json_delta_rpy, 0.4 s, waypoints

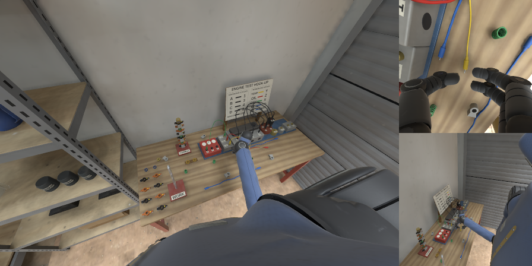R 568 -521 58, 0 0 -100, -94 -35 0, 22, tips 0 -23 159, 15 22 160, -15 22 160. Base. Camera 128 -32 1012, 62 -21 -75, -33 -94 0

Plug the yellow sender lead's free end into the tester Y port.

{"arm": {"position": {"x": 6.3, "y": -17.7, "z": -66.6}, "rotation": {"roll": -0.2, "pitch": 0.1, "yaw": -4.1}, "thumb": {"thumb_x": 0.0, "thumb_y": 0.1, "thumb_z": 0.0}, "middle": {"middle_x": 0.0, "middle_y": -0.1, "middle_z": 0.1}}}
